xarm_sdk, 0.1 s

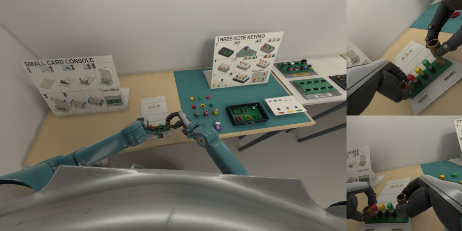R 393 43 62, 2 82 -58, 100 -2 0, 18, tips 16 32 124, 21 64 125, 4 64 124. L 364 160 35, 0 4 -100, -97 -24 -1, 19, tips 15 -29 124, 21 -62 125, 4 -63 125. Base. Camera 118 3 601, 51 3 -86, 5 -100 0
right.set_servo_cartesian([392.9, 43.1, 61.9, -180.0, -54.9, 88.8])
right.set_gripper_position(156)
right.move_thumb(15.6, 31.6, 123.5)
right.move_index(21.2, 64.2, 125.0)
right.move_middle(4.4, 64.2, 124.3)
left.set_servo_cartesian([364.0, 160.2, 35.3, -179.4, 2.3, -76.2])
left.set_gripper_position(165)
left.move_thumb(15.0, -28.7, 124.5)
left.move_index(21.4, -61.6, 124.9)
left.move_middle(4.1, -62.8, 125.3)
base.move(0.0, 0.0, 0.0)

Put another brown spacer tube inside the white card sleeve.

right.set_servo_cartesian([392.6, 46.3, 52.9, -180.0, -55.0, 88.8])
right.set_gripper_position(27)
right.move_thumb(16.4, 41.4, 121.1)
right.move_index(20.9, 58.9, 123.7)
right.move_middle(4.8, 58.4, 122.0)
left.set_servo_cartesian([364.3, 160.5, 35.9, -179.4, 2.2, -76.2])
left.set_gripper_position(197)
left.move_thumb(15.0, -27.2, 124.5)
left.move_index(21.4, -64.6, 124.9)
left.move_middle(4.1, -65.8, 125.2)
base.move(0.1, 0.2, 0.0)
